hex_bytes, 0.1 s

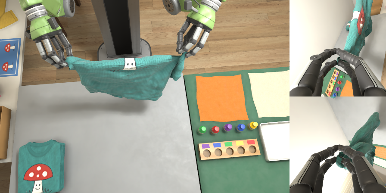R -267 678 342, 37 57 -73, 39 62 68, 0, tips 18 -4 147, 18 5 148, -18 8 148, -18 -8 148. L 131 678 389, -47 55 -70, -44 54 72, 0, tips 18 1 147, 18 -8 148, -18 -8 148, -18 7 148. Base. Camera 1179, 0 95 32, 100 0 0

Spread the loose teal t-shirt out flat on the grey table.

8588A97F47F88427D6FFF8008008008008008008008008008008008007B08958177DD7B1801FFF800800800800800800800800800800800800800800800
